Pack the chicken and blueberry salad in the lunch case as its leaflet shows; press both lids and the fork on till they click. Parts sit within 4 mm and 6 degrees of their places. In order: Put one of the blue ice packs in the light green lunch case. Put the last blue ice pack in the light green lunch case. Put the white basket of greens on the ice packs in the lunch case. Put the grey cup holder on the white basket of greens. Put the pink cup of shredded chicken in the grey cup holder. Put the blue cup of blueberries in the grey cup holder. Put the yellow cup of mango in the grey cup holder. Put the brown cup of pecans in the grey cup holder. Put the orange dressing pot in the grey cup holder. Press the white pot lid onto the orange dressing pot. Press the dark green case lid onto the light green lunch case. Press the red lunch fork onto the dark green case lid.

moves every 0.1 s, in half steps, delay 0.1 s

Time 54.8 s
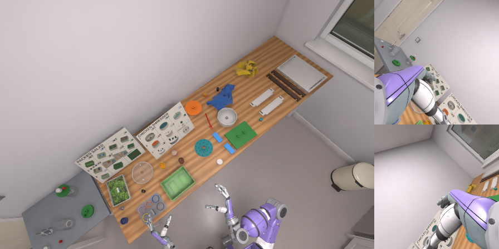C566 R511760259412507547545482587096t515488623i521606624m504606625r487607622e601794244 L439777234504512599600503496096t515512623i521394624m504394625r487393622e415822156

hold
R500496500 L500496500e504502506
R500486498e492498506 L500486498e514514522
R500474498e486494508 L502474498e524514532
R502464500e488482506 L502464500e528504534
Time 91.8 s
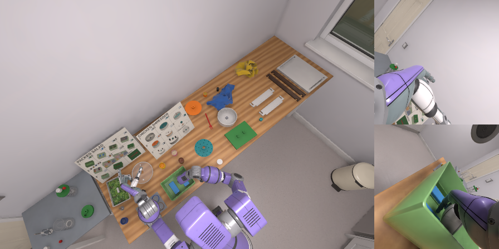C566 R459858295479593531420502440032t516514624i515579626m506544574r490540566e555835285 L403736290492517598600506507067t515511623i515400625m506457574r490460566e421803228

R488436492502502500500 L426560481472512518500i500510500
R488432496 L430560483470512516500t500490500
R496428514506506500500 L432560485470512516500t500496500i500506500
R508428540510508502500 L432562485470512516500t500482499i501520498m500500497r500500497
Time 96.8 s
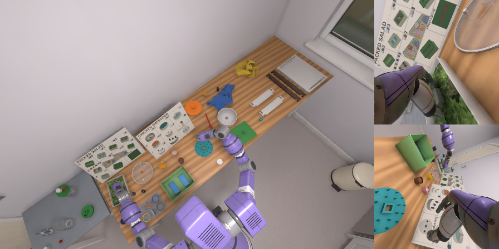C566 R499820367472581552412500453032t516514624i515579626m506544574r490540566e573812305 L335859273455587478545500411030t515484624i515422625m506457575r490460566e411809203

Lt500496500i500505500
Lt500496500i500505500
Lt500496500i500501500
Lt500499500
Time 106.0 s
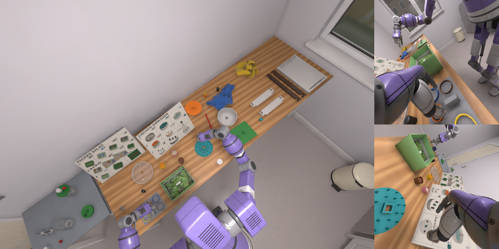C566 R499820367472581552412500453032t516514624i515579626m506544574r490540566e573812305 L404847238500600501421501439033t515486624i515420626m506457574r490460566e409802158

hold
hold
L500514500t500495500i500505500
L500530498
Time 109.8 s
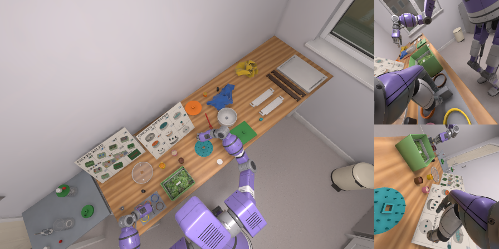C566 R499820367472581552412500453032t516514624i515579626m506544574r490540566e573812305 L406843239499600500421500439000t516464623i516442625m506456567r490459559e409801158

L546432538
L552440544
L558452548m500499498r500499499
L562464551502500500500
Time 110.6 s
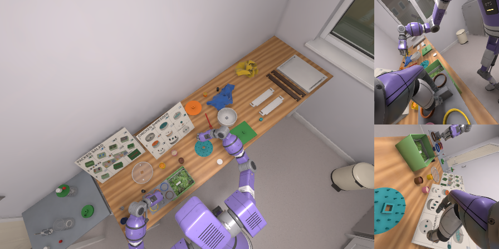C566 R499820367473581552411500453032t516514624i515579626m506544574r490540566e573812305 L429822258497600502421499439000t515464623i516442625m506455563r490458556e406804179

L568504557502500500500
L570512557
L566518555504500502500
L562522551
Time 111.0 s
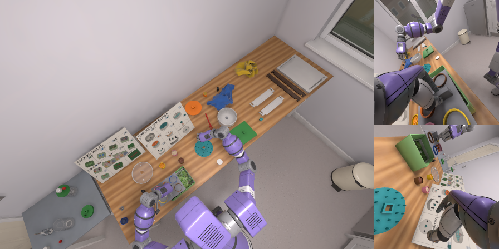C566 R499820367473581552411500453032t516514624i515579626m506544574r490540566e573812305 L444823270497600502421499439000t515464623i516442625m506455563r490458556e409809194

L550522540
L540520530
L524514520
L510506508
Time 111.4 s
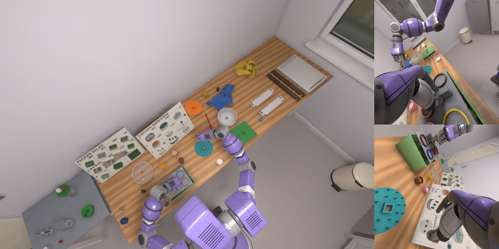C566 R499820367473581552411500453032t516514624i515579626m506544574r490540566e573812305 L455827279496600503421499439000t515464623i516442625m506455563r490458556e413812204

hold
hold
L500500500
hold
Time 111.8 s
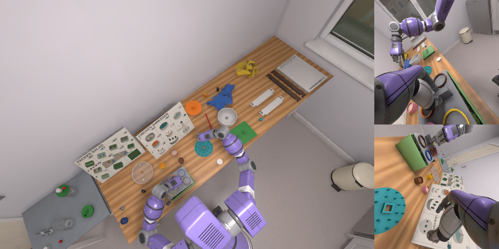C566 R499820367472581552412500453032t516514624i515579626m506544574r490540566e573812305 L456828280496600504421499439000t515464623i516442625m506455563r490458556e414813205

L500500498502498498500
L498500496504494494500
L498500496504494492500t507462479r500499500
L498500498502496494500
L500500500502498496500
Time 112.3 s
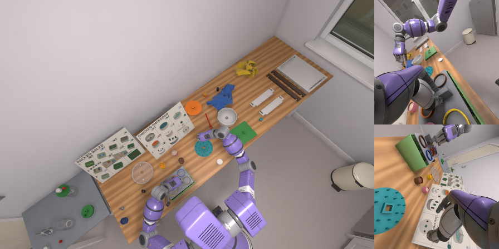C566 R499820367472581552412500453032t516514624i515579626m506544574r490540566e573812305 L456828280500600506423504436000t515464623i516442625m506455563r490457556e414814202

L500500500
hold
hold
L500502500498502502500
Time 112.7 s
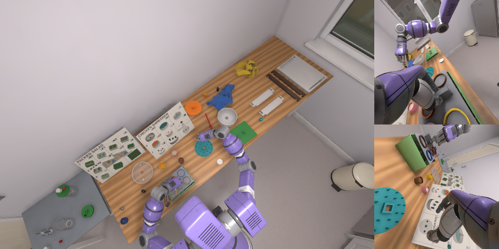C566 R499820367472581552412500453032t516514624i515579626m506544574r490540566e573812305 L456828280501600507423505436000t516464623i516443625m506455563r490457556e414815201

L500506500
L500512500500502500500
L500518500
L500520500
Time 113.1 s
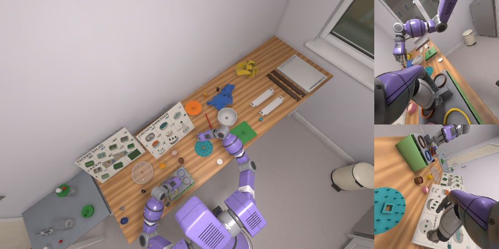C566 R499820367472581552412500453032t516514624i515579626m506544574r490540566e573812305 L456830280501600506423505437000t516464623i516443625m506455563r490457556e414815201

L500524500
L500538500
L500550500
L500544498
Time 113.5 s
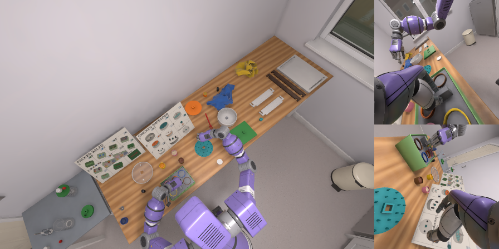C566 R499820367472581552412500453032t516514624i515579626m506544574r490540566e573812305 L456837280501600506423505437000t516464623i516443625m506455563r490457556e416817199

L500530498
L498520500
L498514500
L500506500
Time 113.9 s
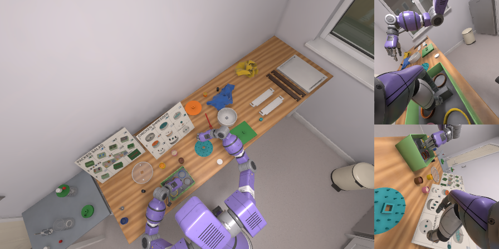C566 R499820367472581552412500453032t516514624i515579626m506544574r490540566e573812305 L456844280501600506423505437000t516464623i516443625m506455563r490457556e417820197

hold
hold
L500500500t503479492i504522491
L500502500t500499500i500501500
Lt500501500i500499500
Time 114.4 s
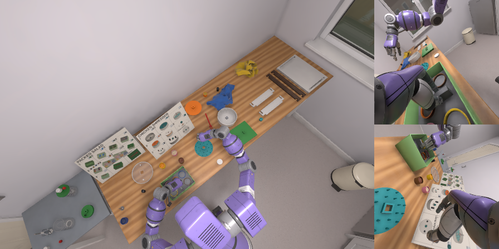C566 R499820367472581552412500453032t516514624i515579626m506544574r490540566e573812305 L456844280501600506423505437001t516465623i516442625m506455563r490457556e417820196

L500500500t500501500i500499500
Lt500501499i500499499
Lt500502499i500498499
Lt500508500i500492499m500501504r500502504
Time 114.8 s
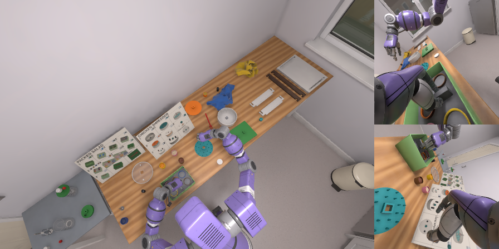C566 R499820367472581552412500453032t516514624i515579626m506544574r490540566e573812305 L456844280501600506423505437004t515467624i516440625m506455563r490457556e417820196

Li500492500r500501505
Lt500505501i499495500m500501508r500501505
L500498500i499499501m500501507r500501505
L500484500m500500506r500501504
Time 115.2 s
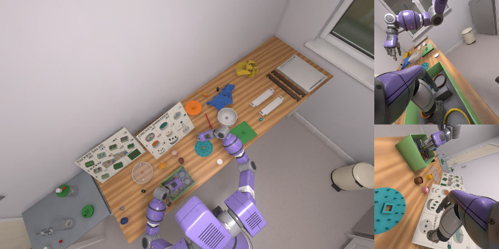C566 R499820367472581552412500453032t516514624i515579626m506544574r490540566e573812305 L456844280501600506423505437015t515474624i516432625m506456567r490458561e417820196

L500468504500498502500m500500502r500501504
L498460524504488510500m500499502
L496458544506480516500
L495464564508474520500
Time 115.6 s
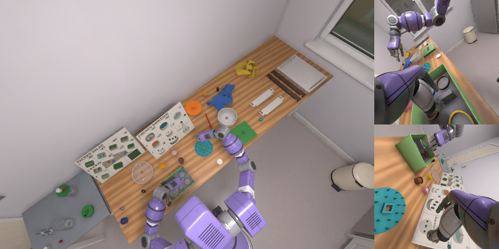C566 R499820366472581552412500453032t516514624i515579626m506544574r490540566e573812305 L455839282498600507425503434015t515475624i515432626m507457573r490459566e416818199

L491474574510472522500
L491482580510472524500
L491488582510470524500
L491496582510472522500
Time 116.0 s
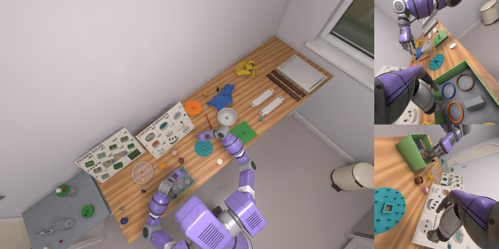C566 R499820367473581552411500453032t516514624i515579626m506544574r490540566e573812305 L453833297480597511439497421015t515474624i515432626m507456574r490459566e419815213

L489502584510472522500
L489508582510472524500
L491516582512472524500
L491524580512472524500
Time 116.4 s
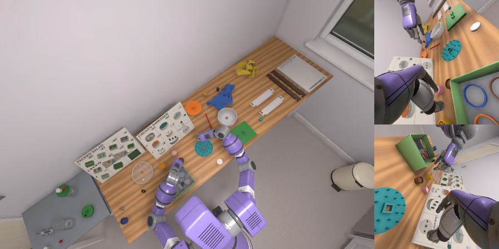C566 R499820367473581552411500453032t516514624i515579626m506544574r490540566e573812305 L450832315462592511459493409015t515474624i515432626m507456574r490459566e426812227

L491530580510472524500
L491536578510472524500
L493542572510472524500e558482552
L495546562510476522500e550470548
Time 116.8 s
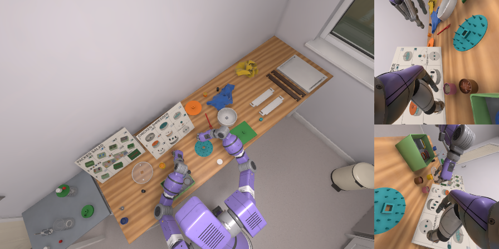C566 R499820367473581552411500453032t516514624i515579626m506544574r490540566e573812305 L448838332445583507480494402015t515474624i515432626m507456574r490459566e438810239

L494542552510480518500e546466544
L494536540508484514500e542470536
L496530526506488510500e536480526
L498518512504494506500e522488514
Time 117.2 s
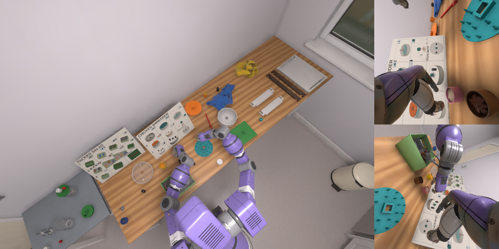C566 R499820367473581552411500453032t516514624i515579626m506544574r490540566e573812305 L446846343434575501496499400015t515474624i515432626m507456574r490459566e448803249

Le506496504
L500502500500500500500
hold
L500500500
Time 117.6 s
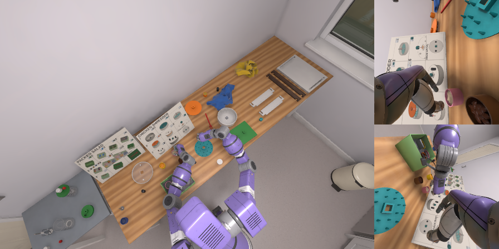C566 R499820367472581552412500453032t516514624i515579626m506544574r490540566e573812305 L446848345432573501499500400015t515474624i515432626m507456574r490459566e451802251

Lt500503501i500497500
L498508498t500508501i500491500
L496514500t500513500i500486500
L496522500t500515500i500485500e498498502
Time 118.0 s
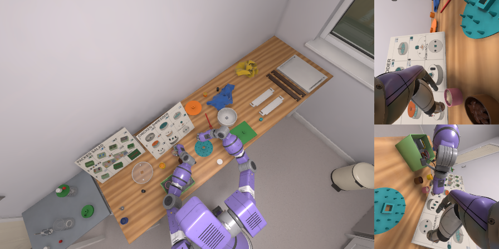C566 R499820367472581552412500453032t516514624i515579626m506544574r490540566e573812305 L445849344432573500499500400023t515479625i515427626m507456574r490459566e451802251

L496524500e498496502
L492526498
L492524500
L494526500
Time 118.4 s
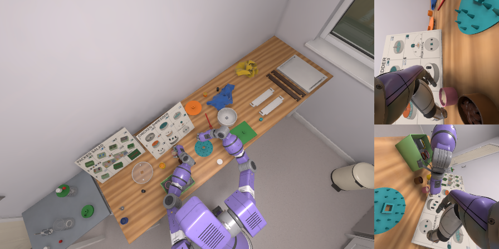C566 R499820367472581552412500453032t516514624i515579626m506544574r490540566e573812305 L444854344432573500499500400042t515492625i515414626m507456574r490459566e451802251

L496522500
L496516500
L496512500
hold
